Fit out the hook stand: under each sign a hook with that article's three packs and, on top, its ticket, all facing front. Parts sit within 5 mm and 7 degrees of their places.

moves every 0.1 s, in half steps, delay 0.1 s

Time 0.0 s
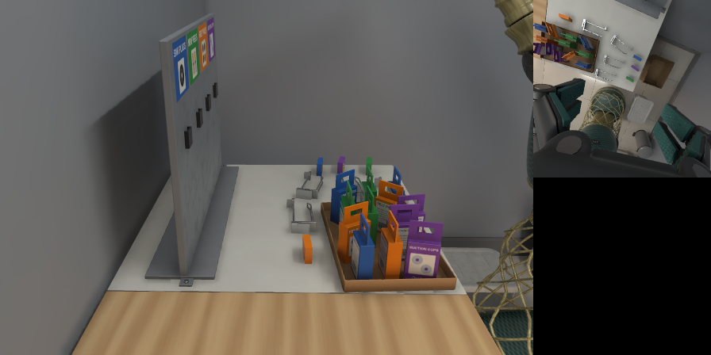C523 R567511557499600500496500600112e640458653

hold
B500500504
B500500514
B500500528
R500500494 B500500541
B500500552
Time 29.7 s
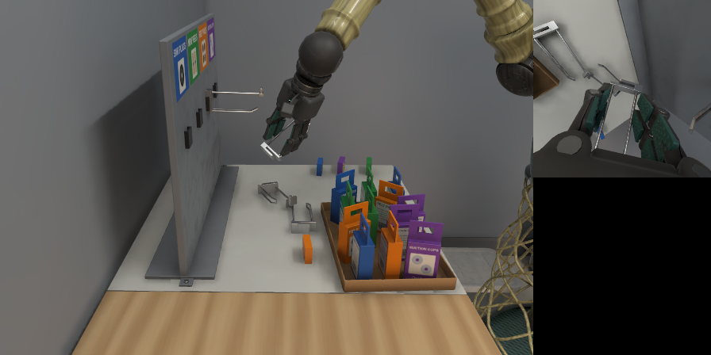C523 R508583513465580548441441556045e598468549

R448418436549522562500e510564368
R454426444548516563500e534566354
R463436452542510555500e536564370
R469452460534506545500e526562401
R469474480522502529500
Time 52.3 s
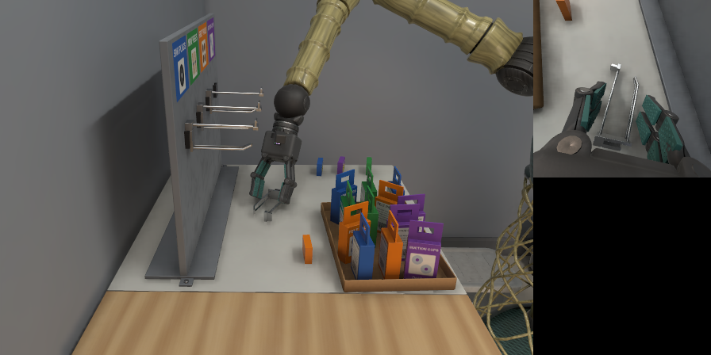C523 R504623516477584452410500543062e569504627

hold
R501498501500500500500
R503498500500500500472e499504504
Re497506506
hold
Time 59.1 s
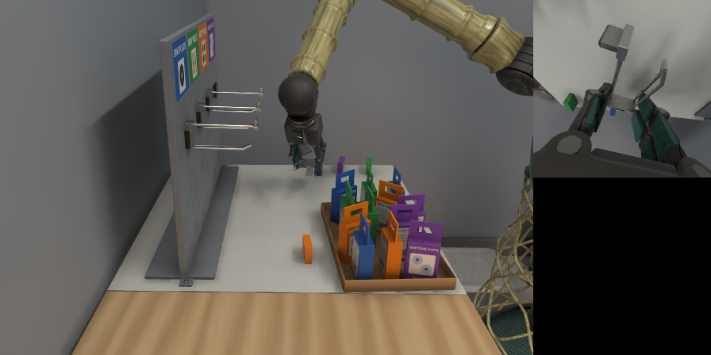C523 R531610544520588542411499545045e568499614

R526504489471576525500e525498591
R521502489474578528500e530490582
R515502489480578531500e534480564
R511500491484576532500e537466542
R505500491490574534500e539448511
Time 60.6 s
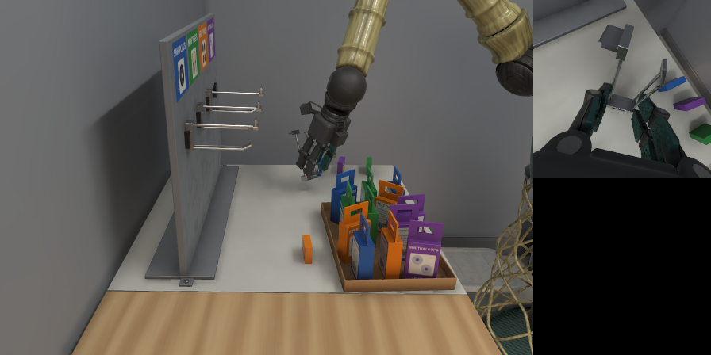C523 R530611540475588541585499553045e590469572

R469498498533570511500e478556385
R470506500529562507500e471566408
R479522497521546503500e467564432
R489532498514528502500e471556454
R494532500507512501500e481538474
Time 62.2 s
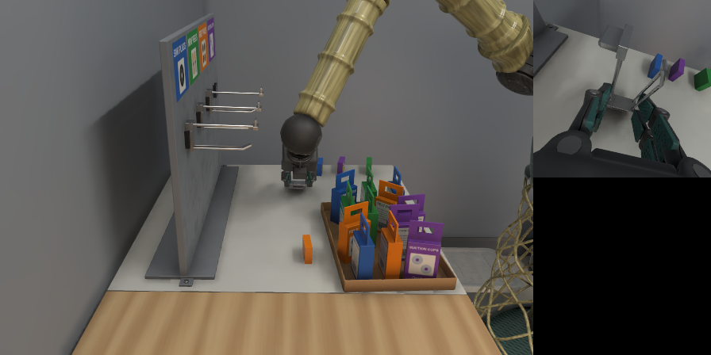C523 R522620539502570571600500497045e580488547

hold
R500500500
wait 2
R501502499
R501504499500500500540
R501504499500500500540
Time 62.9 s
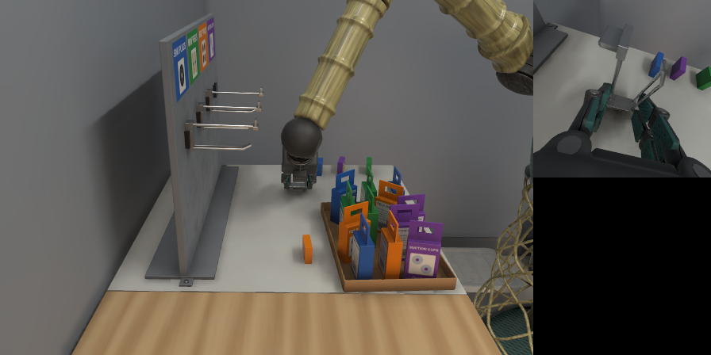C523 R522621539502570571600501497051e580489546

R500502500500500500540
R500498500500500500527
hold
hold
R500496500
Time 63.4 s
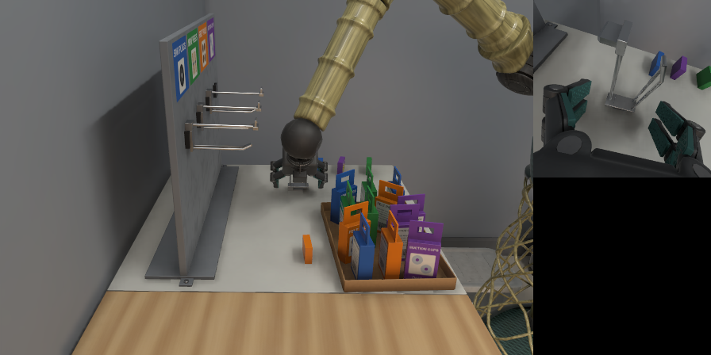C523 R522622539502570571600501497100e580489546

R500480503494500500500
R502460507486500501500e508460553
R503442511473502500500e511440592
R501438514460502499500e514434624
R501452514448500501500
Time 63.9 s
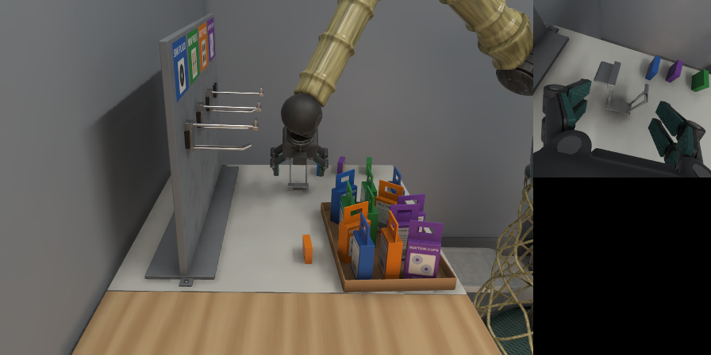C523 R522610541502582557600500496100e583477564

R502474513438500500500e520448652
R502484513431500499500e527456642
R502486513428500502500e529470646
R501486514428502502500e522492659
R499490518429502500500e513518675
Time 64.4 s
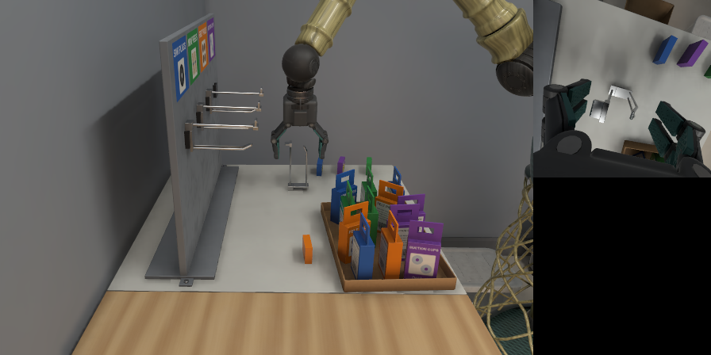C523 R522605544500600497600500497100e590468604

R499494518435500500500e504540675
R501498517439500501500e503560668
R502500515445502501500e501578661
R502502515449502502500e503594653
R501502514450500501500e504606643
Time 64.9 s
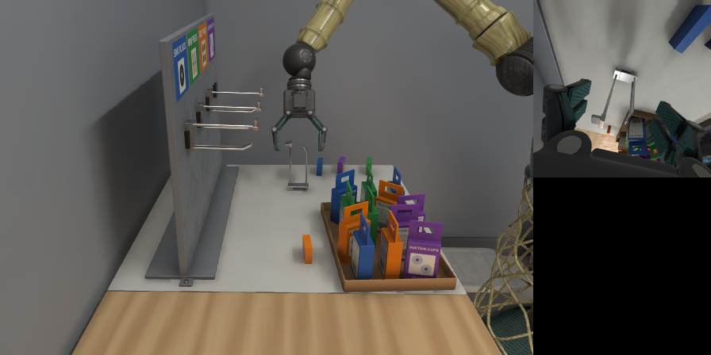C523 R522604549498583445600500496100e592485648

R499508516453500501466e505620633
R501518517455500502500e506630620
R504526517456500500500e510638607
R504528517456500500500e514642594
R504532517459500500500e510614563
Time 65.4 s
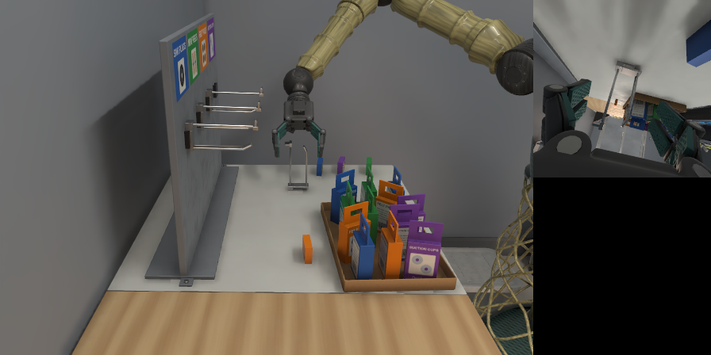C523 R522609554497553415600500496088e595520680

R501530514465500500500e501574531
R500522508475500501500e498544514
R503510503486500501500e500530511
Re502516507
R504498496499500501500
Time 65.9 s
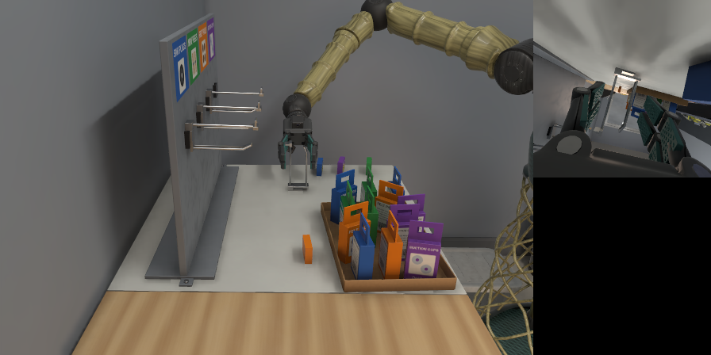C523 R522614557497534406600499496066e596532685

hold
hold
hold
hold
hold
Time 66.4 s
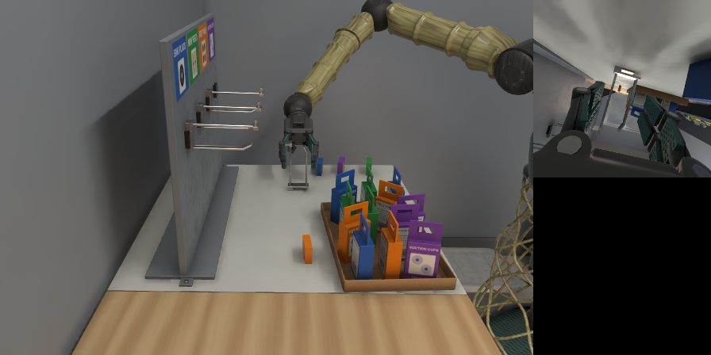C523 R523614556497534406600500496066e596532685

hold
hold
R497502506
R497502506
R497500503
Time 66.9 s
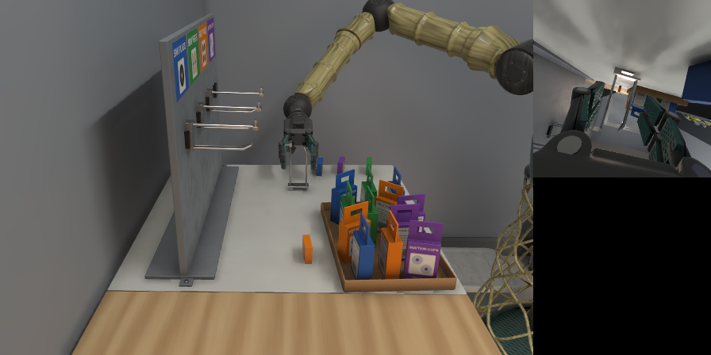C523 R522614557497534406600500496066e596533685

hold
hold
R503500494500500500496e495492493
R502508486e487492485
R500516473e479502481
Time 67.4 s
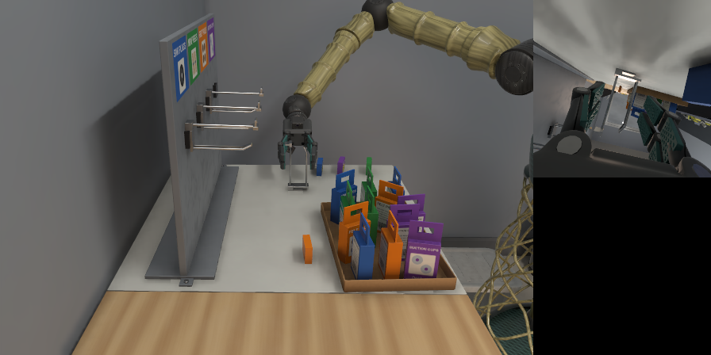C523 R522615556497534406600500496062e594532683

R500520467e480516487
R500518467e480522487
R500516470e483522489
R502516474e484516488
R502508483e493510496
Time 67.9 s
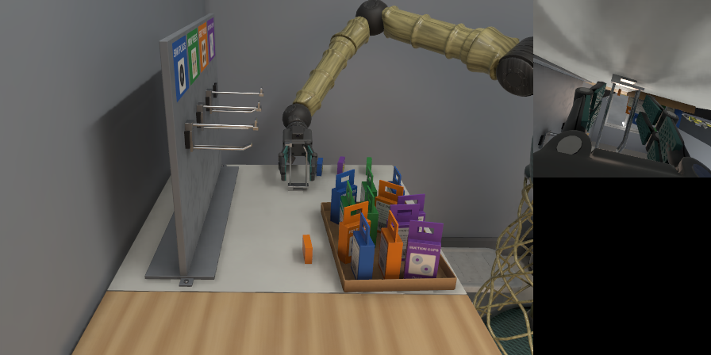C523 R522620547497534406600500497062e589536679

Re497504497
hold
R500498500501500501472
hold
R501498499
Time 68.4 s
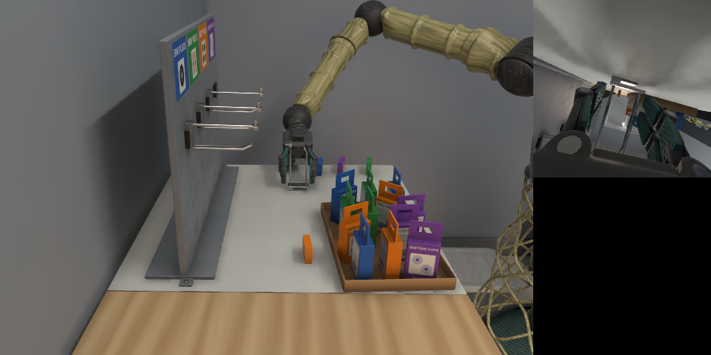C523 R521620547497534406600500496053e588536679

hold
hold
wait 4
R504498496
hold
R503496497
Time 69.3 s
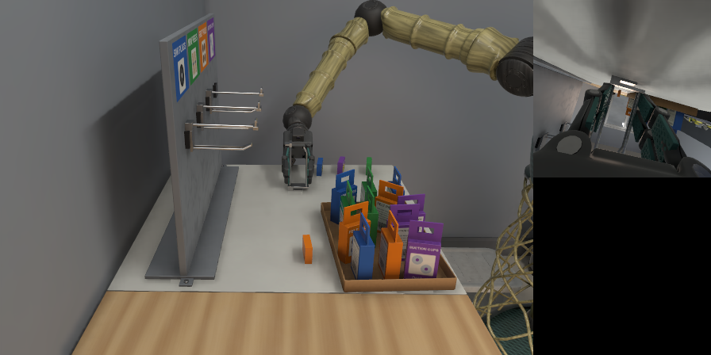C523 R522620546497534406600500496045e588536679

hold
R501498499
hold
R500484500
R500464500501500501500e509478502
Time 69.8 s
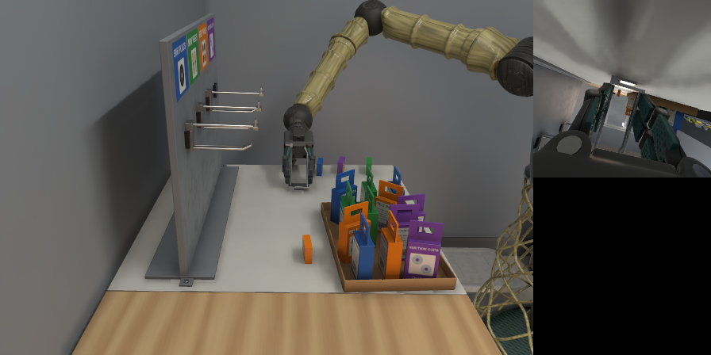C523 R522619546496534406600500496045e589535679

R494448500510494509500
R486440503522490520500
R475430507534486534500
R468422511542480549500
R465418511539478561500
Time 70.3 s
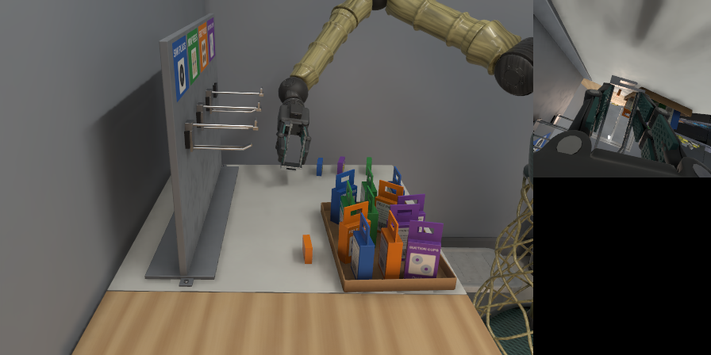C523 R516602549495554416596524510045e592505668

R462420511533478568500
R468432511522482559500
R474450511510488545500
R475464512503490535500e520486508
R476466511501488534500e519458479
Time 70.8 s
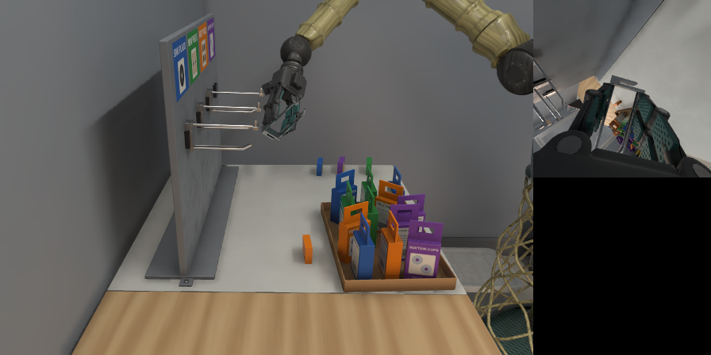C523 R508586552477562425572563530045e600490664

R485460502501490534500e520440458
R490460496500492533500e517446458
R493462496497492533500e513462468
R489462498496490531500e509474478
R485466502494490530500e504484484
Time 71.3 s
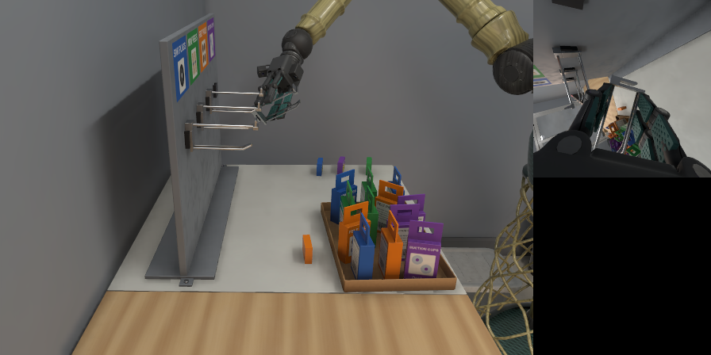C523 R504576554466553422546581535045e605476654

R479466511490490532500e502490489
R471458517485488537500e500500500
R467452518481486545500e498512511
R473452508479486540500e490528526
R478458504480488533500e483542536
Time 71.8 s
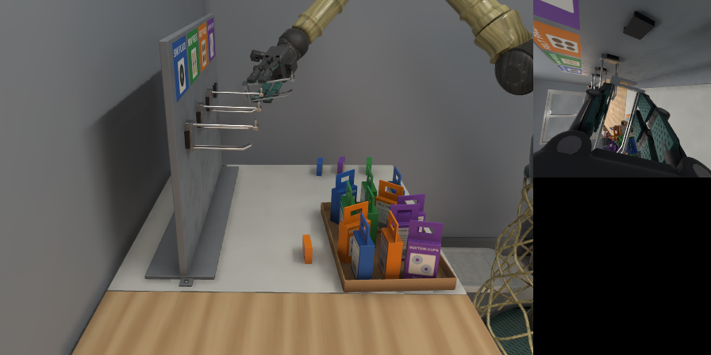C523 R497564557461529412511596527045e604477654

R477476501487492520500e481534521
R477494501e480516495
R486502501497500503500e488504489
Re496500496
hold
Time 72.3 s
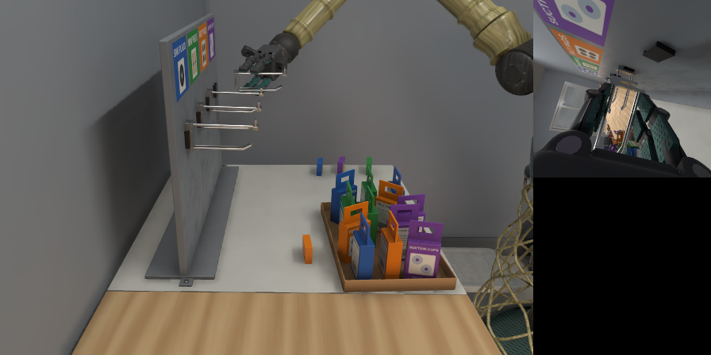C523 R492562557462519409501598521045e601481655

R503496497
hold
hold
hold
hold
hold
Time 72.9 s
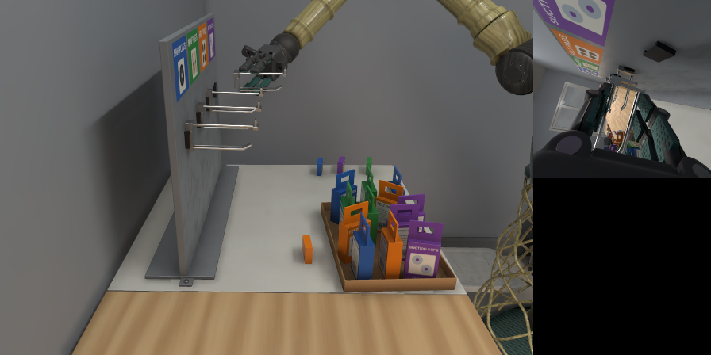C523 R492561557462519410501598521045e601481655

R485494508499498499500
R465488517499496499500
R456488522
R456490522
R462492517
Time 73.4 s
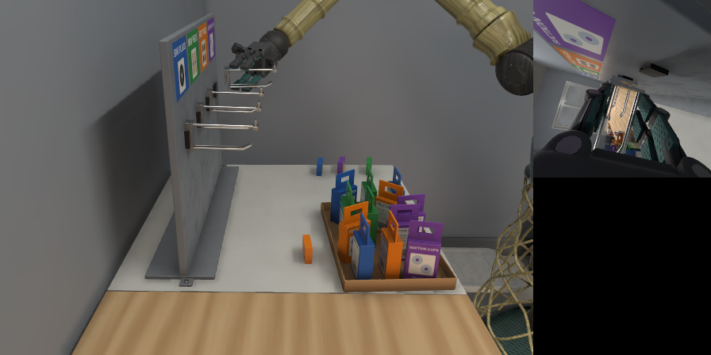C523 R483559562464519409501598520045e597482651

R472498512
R485506505
R494510500
R500508497497500500500
R501508493494500500500
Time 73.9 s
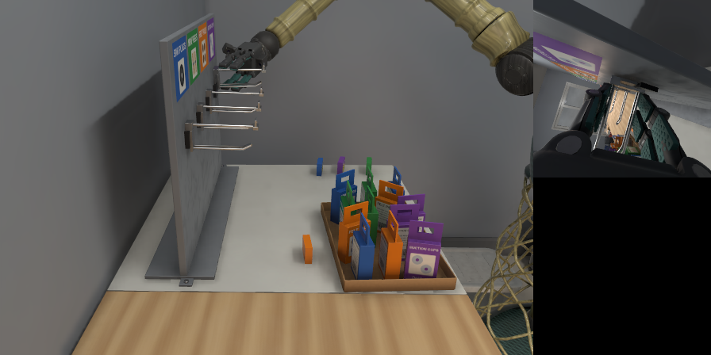C523 R479560563464518409500598519045e594485652

R501512496487500499500
R501516499480500498500
R501516501487500496500e489532517
Re496502496
R501512499
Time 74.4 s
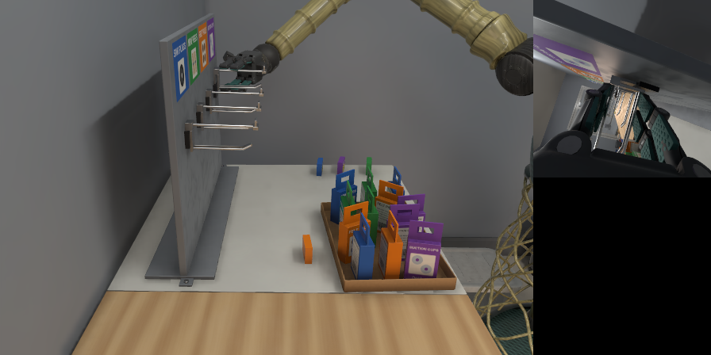C523 R479561563464505407498600506045e592494659

hold
R501510499
R500502500510498495500
R504494498518498495500
R511488494520500496500
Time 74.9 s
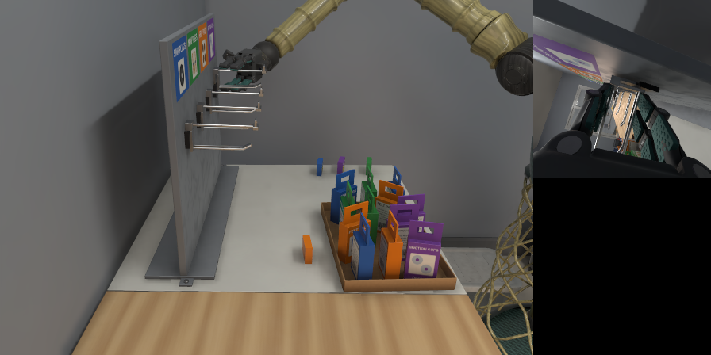C523 R479561563464512407500599513045e593489655

R519486491515502498500
R528490488508500500500
R532500486
R533506484e513492507
R535506486e513492507
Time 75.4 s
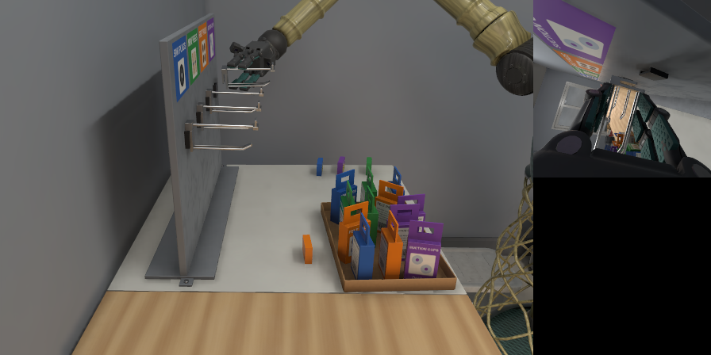C523 R486560560464519409501598520045e598482653

R532502486e511488500
R526500486e507486490
R514500491e504490490
Re501496496
hold
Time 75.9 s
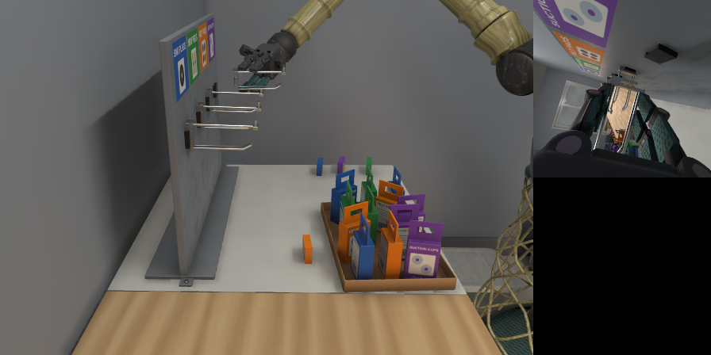C523 R491561557464519409501598520045e600479651

hold
hold
R503498497
hold
hold
hold
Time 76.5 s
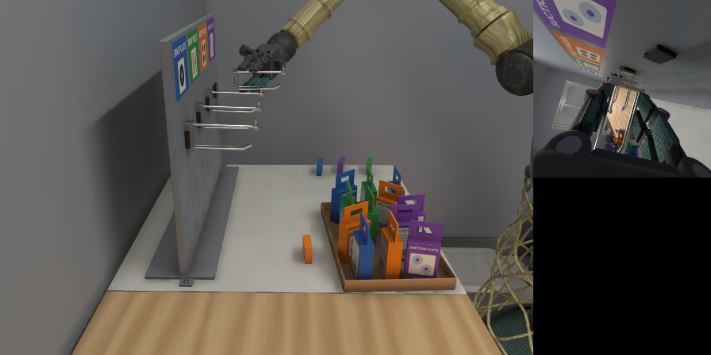C523 R491561558464519409501598520045e600479651

hold
R489496506
R472494515
R460492520
R456490522500502503500
R462494517500502503500
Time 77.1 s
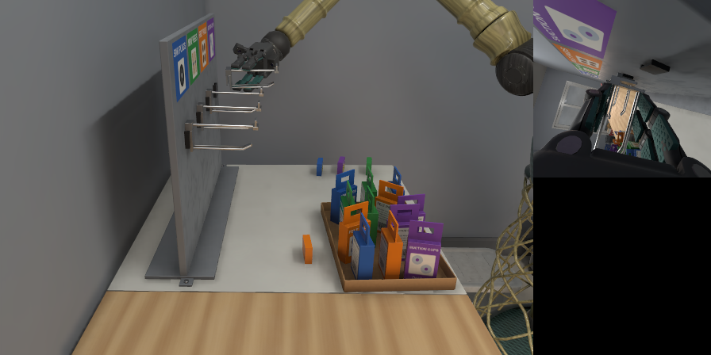C523 R485560561464519409501598520045e597481650

R472496510
R483498504
R492498500e494498489
R499498499e497496492
Re499500499
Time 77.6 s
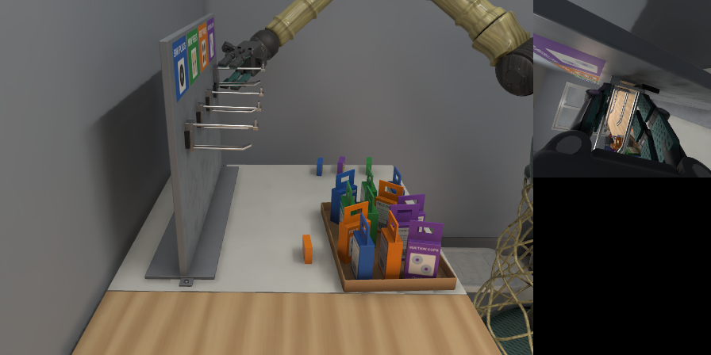C523 R479559564464519409500598520045e594482648

hold
hold
R500504497
R500508494
R498508493497500500500
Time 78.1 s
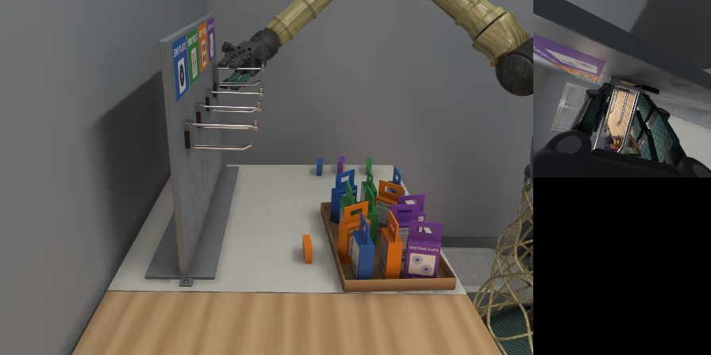C523 R479560563464519409500598520045e594482648

R500508494494500500500
R499510499486500501500
R499512501479500499500
R499510501484500499500
R499504499494500500500
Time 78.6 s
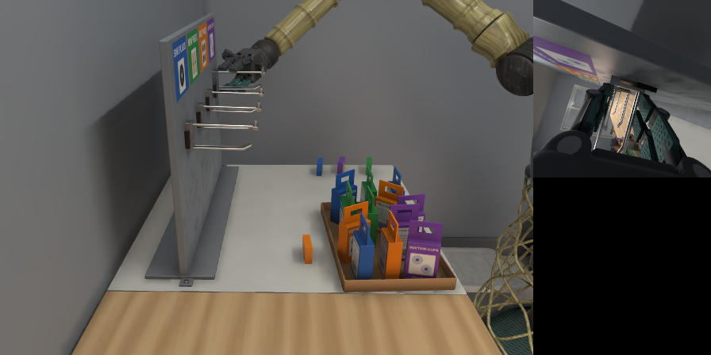C523 R479562563464510407500599510045e592490654

hold
hold
R500506500494500500500
R500516503487498502500
R500522503487500502500
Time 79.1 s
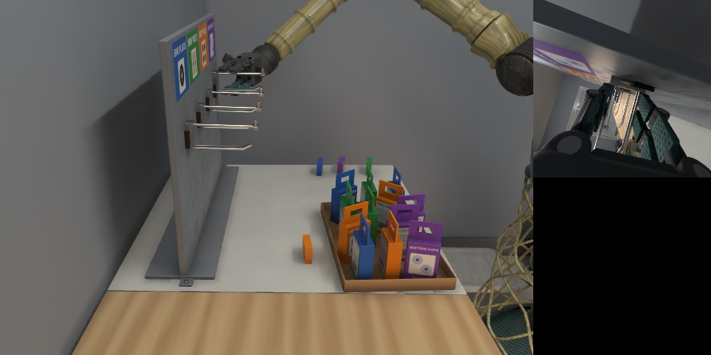C523 R479564563464504407500600505045e590496658

R501518501492500500500
R500512500496500499500
R501506499
hold
hold
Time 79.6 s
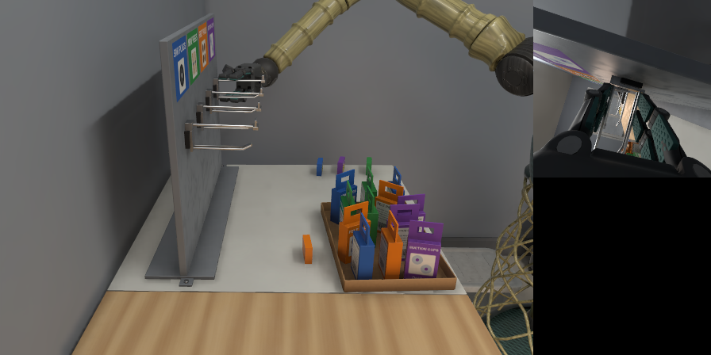C523 R479568563464499407500600499045e588501660

hold
R500500500
R503502500500500500517
hold
R500502500
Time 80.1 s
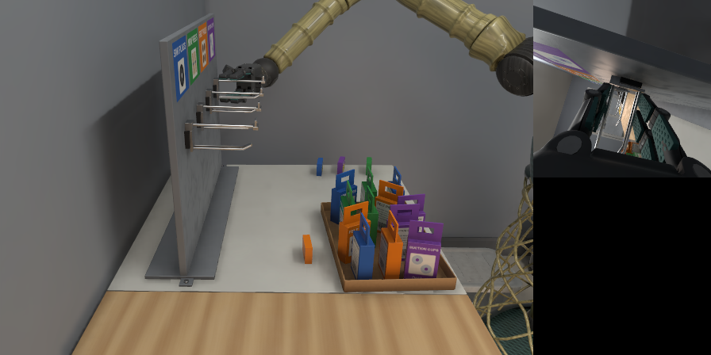C523 R479568563464499407500600499062e588501660

hold
hold
hold
hold
R509498519
R519498545e523488519
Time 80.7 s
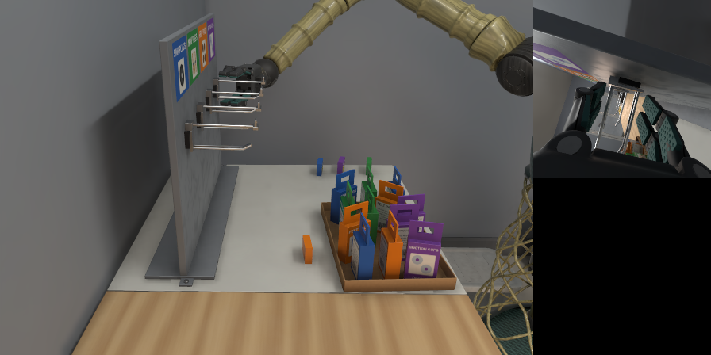C523 R479569565464499407500600499062e589501661

R533498571e530466509
R543496583503494500500e527436476
R553490560508482500500e513418433
R564482516515468498500e499418401
R579472464525448499500e490430390
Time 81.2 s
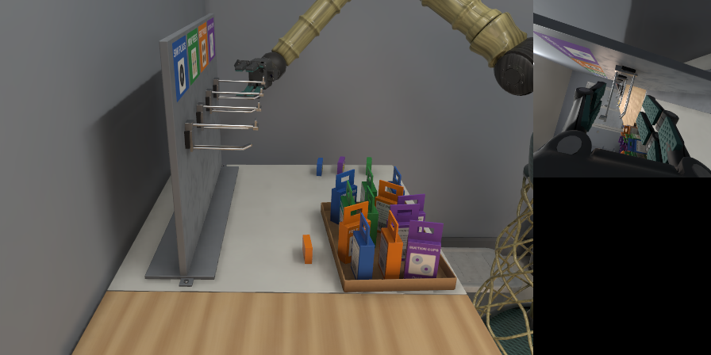C523 R489568582472503404501600503062e594488656

R590464426533432503500e484444387
R597462407534424507500e480458383
R595468403536420511500e478468379
R587474403536418517500e478478382
R578478406532418521500
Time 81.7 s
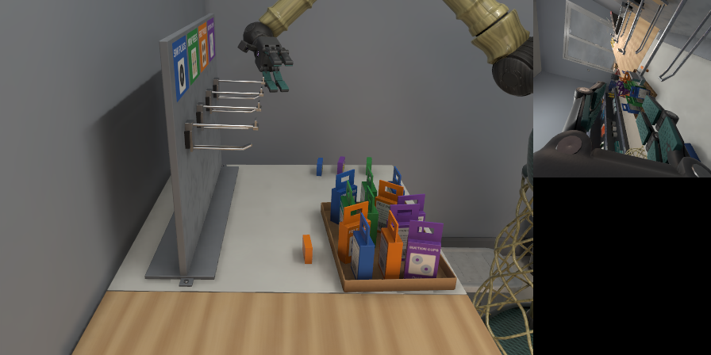C523 R515559560538537415479593531062e592469618

R569486414525418526500e487490401
R559492421520420529500
R551498424517420532500
R549498417511420535500
R549498409504420537500e527478400
